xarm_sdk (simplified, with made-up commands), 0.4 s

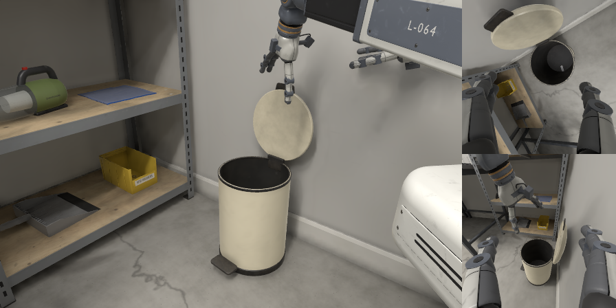R 637 100 727, 53 81 -26, 84 -54 3, 126, tips 0 -75 146, 12 74 147, -12 74 147. L 714 297 656, 39 6 -92, -89 -24 -40, 126, tips 0 75 145, 12 -74 146, -12 -74 147. Camera -188 524 851, 91 -10 -41, -11 -99 0
right.set_servo_cartesian([636.9, 100.0, 726.9, 173.3, -74.8, 63.8])
right.set_gripper_position(850)
right.move_thumb(0.0, -74.9, 145.6)
right.move_index(11.5, 73.6, 146.7)
right.move_middle(-11.5, 73.6, 146.7)
left.set_servo_cartesian([714.2, 297.5, 656.5, -156.7, -2.4, -75.9])
left.set_gripper_position(850)
left.move_thumb(0.0, 75.1, 145.5)
left.move_index(11.5, -73.8, 146.3)
left.move_middle(-11.5, -74.1, 146.5)

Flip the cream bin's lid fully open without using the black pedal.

finish()
